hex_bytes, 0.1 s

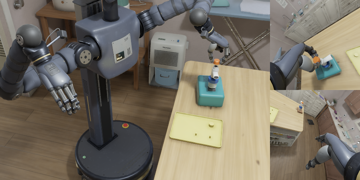R -230 616 725, 0 100 0, 73 0 -68, 96, tips 15 -12 123, 21 106 124, 4 106 125, -13 107 122, -28 104 102. L 360 724 1118, 0 100 0, -100 0 8, 21, tips 15 -29 124, 24 -65 125, 6 -67 125, -10 -43 56, -22 -42 51. Base. Camera 966, 0 62 78, 100 1 0

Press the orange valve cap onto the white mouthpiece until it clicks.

80080080080080080000080080080080080080080080080080080080080080080080280383F800800800EDD800800800800800800800800800800800800800800800800800800
